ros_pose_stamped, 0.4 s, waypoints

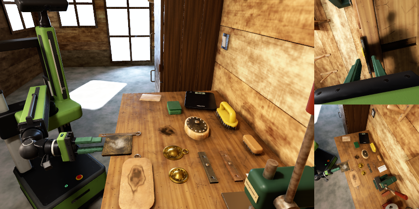R 708 -32 5, 67 74 0, 0 0 -100, 32. Camera 1275 -345 495, -58 68 -46, 76 65 0
pose: {position: {x: 0.7079, y: -0.0316, z: 0.0047}, orientation: {x: -0.660, y: 0.256, z: -0.255, w: 0.659}}
gripper: {position: 0.0318}

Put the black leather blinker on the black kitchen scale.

pose: {position: {x: 0.7292, y: -0.0088, z: 0.0045}, orientation: {x: -0.660, y: 0.257, z: -0.256, w: 0.658}}
gripper: {position: 0.0236}
